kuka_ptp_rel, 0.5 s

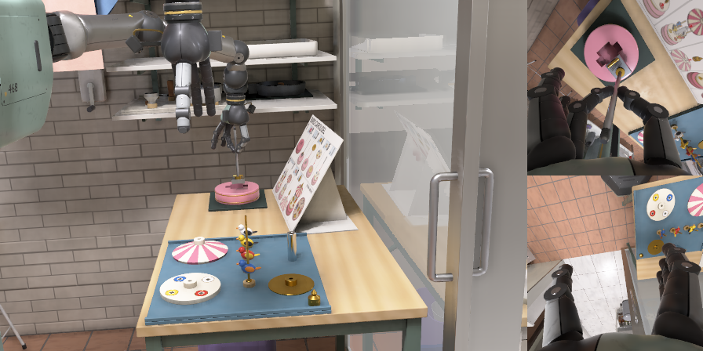R joints 138 30 -119 112 -72 37 77, 474 -151 444, 0 0 -100, 0 100 0, 126, tips 0 -75 145, 23 74 147, 0 74 147, -23 74 147. L joints 100 65 -130 48 -71 20 -143, 459 712 189, -6 5 -100, 78 -62 -8, 1, tips 0 11 144, 23 -78 145, 0 -8 146, -23 -78 145. Torso joints 871. Base. Camera 634 -1063 591, -5 96 -27, 100 4 -4

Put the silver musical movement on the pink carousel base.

R: PTP_REL {A1 0.03, A2 0.01, A3 0.03, A4 0.06, A5 0.00, A6 0.00, A7 0.06}
L: PTP_REL {A1 -5.01, A2 -2.81, A3 -1.93, A4 -10.23, A5 2.34, A6 7.17, A7 -3.46}
L: GRIP(0.0)
